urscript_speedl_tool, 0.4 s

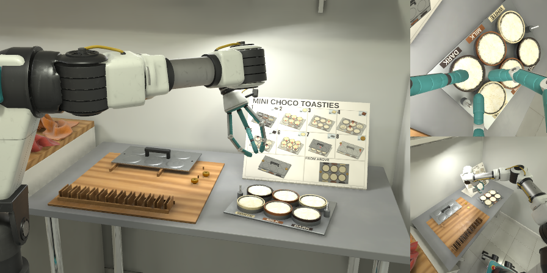R 166 508 1352, 40 88 -27, -14 -23 -96, 30, tips 0 -22 200, 18 11 199, -19 11 199. Base. Camera 1421, 0 32 95, 100 -1 0

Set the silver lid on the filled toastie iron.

speedl(in_tool([-0.174, -0.101, -0.100, 0.12, -0.32, 0.46]), a=5)
rq_move(211)
set_thumb([0.000, 0.000, 0.000])
set_index([0.000, 0.000, 0.000])
set_middle([0.000, 0.000, 0.000])
set_base([0.000, 0.000, 0.000])
